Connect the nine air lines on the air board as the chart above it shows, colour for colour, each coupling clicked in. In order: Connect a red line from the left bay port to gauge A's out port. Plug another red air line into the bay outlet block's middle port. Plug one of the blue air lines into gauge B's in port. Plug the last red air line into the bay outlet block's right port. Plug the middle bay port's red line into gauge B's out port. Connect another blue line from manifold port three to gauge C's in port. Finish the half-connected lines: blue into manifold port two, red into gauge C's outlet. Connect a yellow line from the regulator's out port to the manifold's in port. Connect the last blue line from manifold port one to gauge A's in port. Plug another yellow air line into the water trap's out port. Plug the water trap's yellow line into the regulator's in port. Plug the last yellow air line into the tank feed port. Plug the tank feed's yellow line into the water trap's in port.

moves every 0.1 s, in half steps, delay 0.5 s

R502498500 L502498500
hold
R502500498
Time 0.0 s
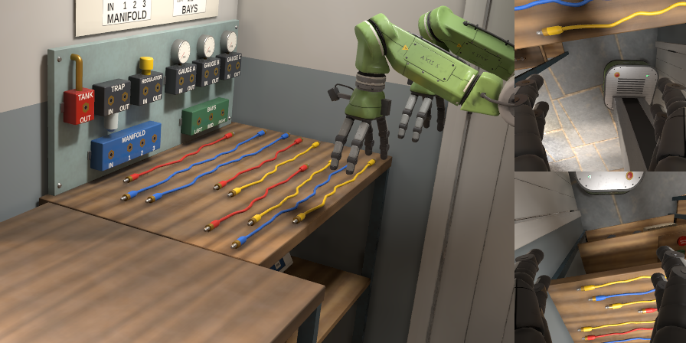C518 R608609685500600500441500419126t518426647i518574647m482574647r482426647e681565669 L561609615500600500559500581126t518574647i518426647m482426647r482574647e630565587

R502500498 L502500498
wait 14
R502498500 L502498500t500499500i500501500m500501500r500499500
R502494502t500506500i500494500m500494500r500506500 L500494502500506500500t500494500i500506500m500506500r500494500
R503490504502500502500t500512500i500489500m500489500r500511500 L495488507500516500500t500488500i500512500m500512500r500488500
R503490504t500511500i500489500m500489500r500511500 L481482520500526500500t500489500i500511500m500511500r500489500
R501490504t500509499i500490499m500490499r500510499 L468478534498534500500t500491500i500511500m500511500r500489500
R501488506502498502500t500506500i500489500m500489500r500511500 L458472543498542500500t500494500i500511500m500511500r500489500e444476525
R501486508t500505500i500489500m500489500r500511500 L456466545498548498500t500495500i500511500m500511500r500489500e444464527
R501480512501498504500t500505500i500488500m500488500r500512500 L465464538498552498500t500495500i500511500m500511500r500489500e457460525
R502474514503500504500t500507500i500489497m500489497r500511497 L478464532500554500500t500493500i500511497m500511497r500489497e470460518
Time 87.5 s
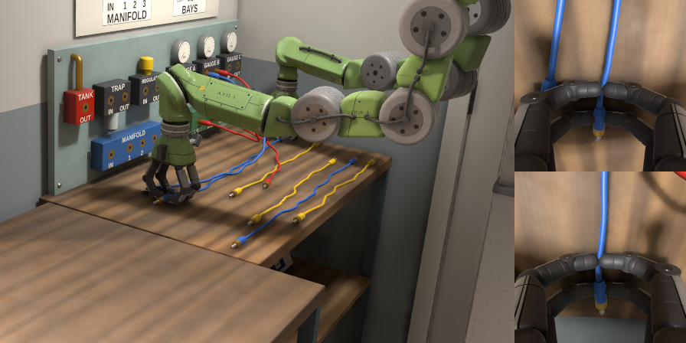C518 R527644754500600500407500538000t518492629i518507629m482511628r482488628e585579702 L464644622500600500584500446000t518509630i518494630m482488629r482511628e536582595

R480414496498456500500 L504478547503542504500
R476420495498444500500 L505486555505550505500
R474426495498438500500 L505492561507554505500
R473430493498436500500 L506494563507556505500
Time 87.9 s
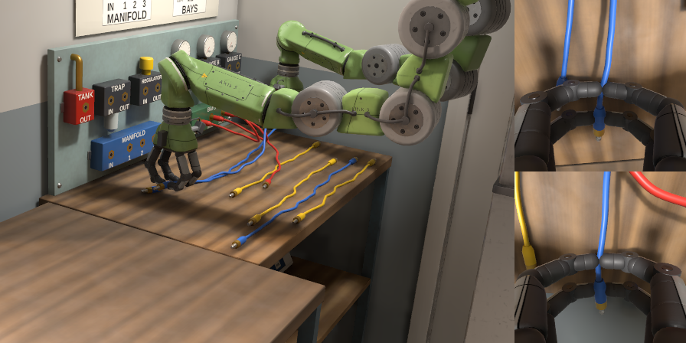C518 R527631753500600500406500534000t518492629i518507629m482511628r482488628e585574702 L464636624499600501579501439000t518509630i518494630m482488629r482511628e537580595

R473428491498436500500 L507492561507558505500
R473428491498434500500 L507494561508558503500
R473430491500436500500 L506494563510556503500
R473438493500436500500 L506494563510556503500
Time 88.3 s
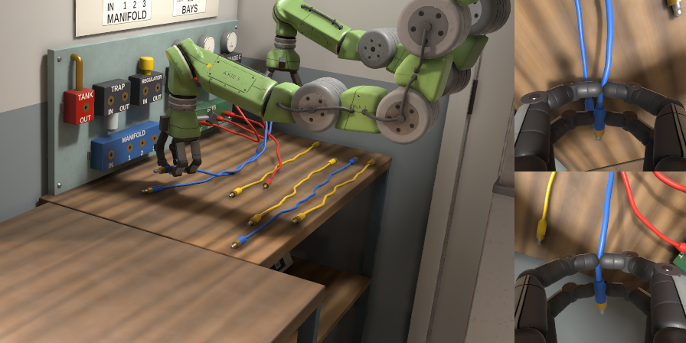C518 R521611753500600499400500493000t518492629i518507629m482511628r482488628e580562704 L465632637496600505550507414000t518509630i518494630m482488629r482511628e537579600

R475452493500436500500 L507494561510556501500
R477478491500442500500 L503494557508552499500m500528480
R479504493500450500500 L500494552508546501500
R482526498500464500500 L497496544506538501500t500480485r500473481
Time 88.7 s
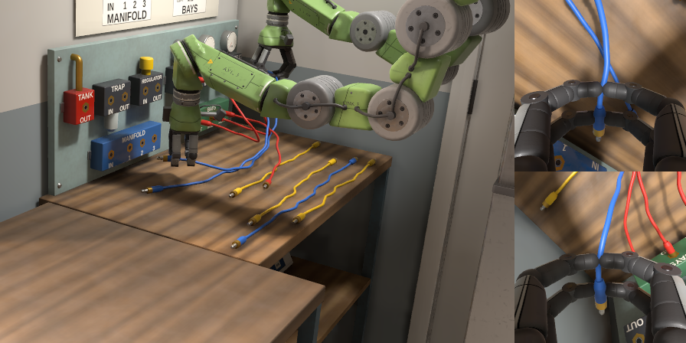C518 R515596751501600499415500447000t518492629i518507629m482511628r482488628e574552706 L466631652497599512509513401000t518509630i518494629m482488629r482511628e534578605

R484536500500478500500 L494498535504528499500
R484534502e489514505 L493498525504518500500r500473480e475492519
R485522504 L490500515502510500500i500528477
R490510503 L491500505502504500500t501480484
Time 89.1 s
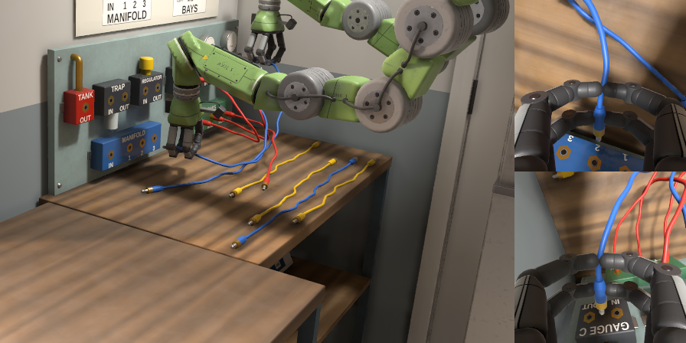C518 R510591750501600499443500418000t518492629i518507629m482511628r482488628e570548707 L467630663503598518474518405000t518509630i518494629m482488629r482511628e531576610

R494500501 L494496501i500528476
L498500498
hold
hold
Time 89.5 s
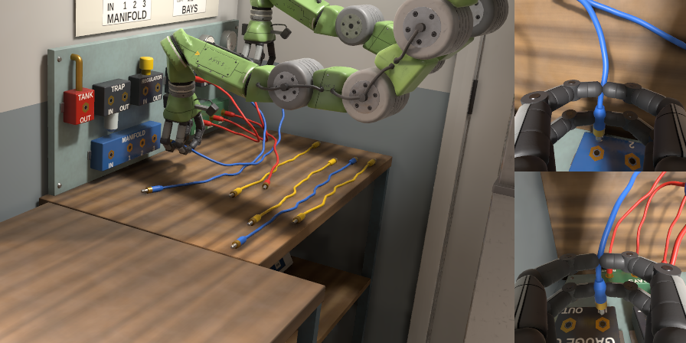C518 R505599751502600499455500411000t518492629i518507629m482511628r482488628e566552708 L465631671507598519456520412000t518509631i518494630m482488629r482511629e525573616

hold
R502498498500498500500 L502498498
hold
R496498498500502500500 L498498502
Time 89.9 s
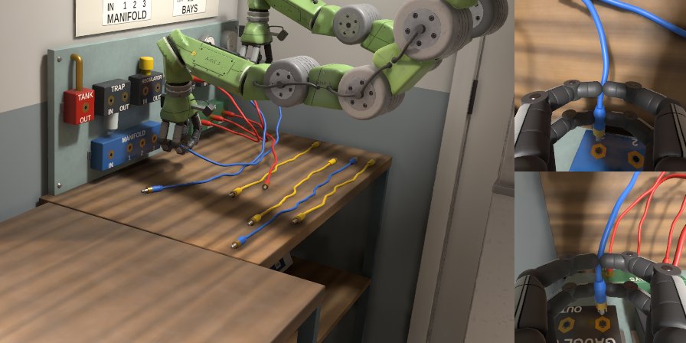C518 R504599752502600499455500411000t518492629i518507629m482511628r482488628e565552709 L463631672507598520456521413000t519509631i518494630m482488629r482511629e524572616

R488500501502506502500 L489498505498498500500
R481500504 L483496508
R483498506 L483496508
R485496504 L485498506500500500500
R488498502500502500500 L488498502
